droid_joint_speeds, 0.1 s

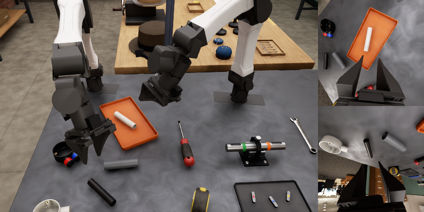R joints 17 24 82 45 77 -38, 502 -152 105, 38 35 -85, -82 55 -14, 40. L joints 50 5 108 45 76 104, 248 -48 120, 5 -43 -90, -78 55 -31, 40. Camera 908 77 636, -76 -9 -64, -12 99 0

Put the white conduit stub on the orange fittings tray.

done
